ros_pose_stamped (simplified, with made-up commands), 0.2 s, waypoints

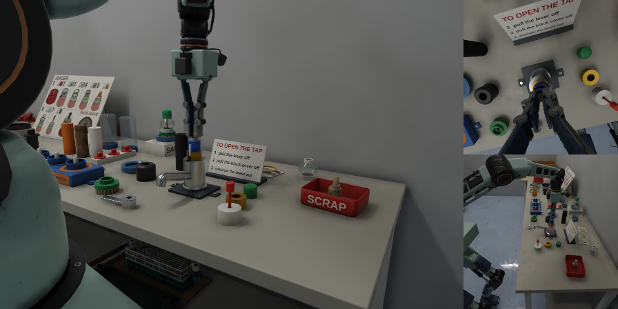R 554 354 160, -1 0 -100, 17 -99 0, 9. Camera 12 -234 299, 73 63 -25, 66 -76 1
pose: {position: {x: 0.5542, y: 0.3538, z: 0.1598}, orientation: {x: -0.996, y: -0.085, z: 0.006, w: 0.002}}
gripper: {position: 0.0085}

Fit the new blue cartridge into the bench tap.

pose: {position: {x: 0.5545, y: 0.3534, z: 0.1522}, orientation: {x: -0.996, y: -0.085, z: 0.005, w: 0.002}}
gripper: {position: 0.0000}
